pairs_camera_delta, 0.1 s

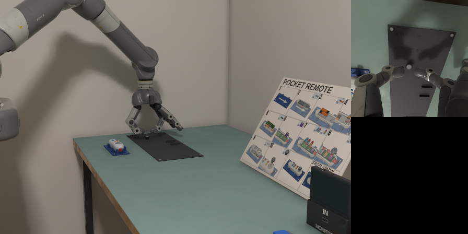R -108 61 1688, 2 98 19, 91 -10 40, 21, tips 0 -23 158, 30 125 157, 0 21 160, -30 124 157. Camera 404, -1 -98 -19

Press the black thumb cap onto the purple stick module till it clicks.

position x=+0 y=+0 z=+0 rotation rx=+0.3 ry=+0.0 rz=+0.0 grip=+1 thumb thumb_x=+0 thumb_y=+0 thumb_z=+0 index index_x=+0 index_y=+0 index_z=+0 middle middle_x=+0 middle_y=+0 middle_z=+0 ring ring_x=+0 ring_y=+0 ring_z=+0
